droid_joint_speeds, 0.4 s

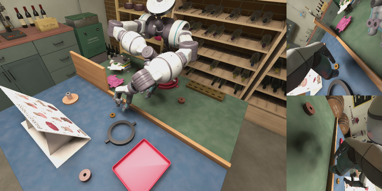R joints 138 -3 -99 79 58 -52 17, 827 352 78, 56 -16 -81, 34 94 5, 16, tips 22 32 153, 23 84 155, 9 55 93. L joints -44 146 78 42 139 -74 -100, 1000 313 78, 34 -4 -94, 8 100 -1, 15, tips 21 -33 153, 23 -83 155, 9 -54 92. Torso joints 272. Base. Camera 1350 745 660, -58 -45 -67, -62 78 1

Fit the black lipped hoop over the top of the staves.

[0.01, 0.01, 0.00, 0.02, -0.01, -0.01, 0.01, 0.86, 0.000, 0.000, 0.000, 0.000, 0.000, 0.000, 0.000, 0.000, 0.000, 0.01, -0.02, 0.00, 0.05, -0.01, 0.02, 0.02, 0.87, 0.000, 0.000, 0.000, 0.000, 0.000, 0.000, 0.000, 0.000, 0.000, 0.000, 0.259, 0.097, 0.000]
